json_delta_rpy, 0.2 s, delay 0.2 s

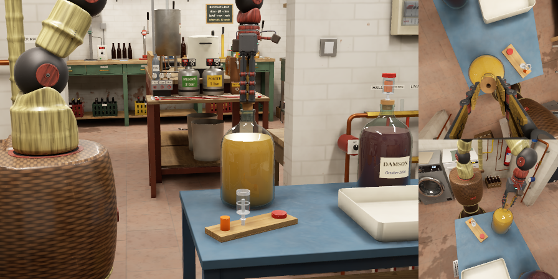R 620 122 333, -3 -6 -100, -41 -91 7, 39. Camera 32 -1399 527, 29 94 -20, 96 -29 -1

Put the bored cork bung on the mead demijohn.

{"arm": {"position": {"x": 0.3, "y": 1.4, "z": -3.4}, "grip": 0.26}}
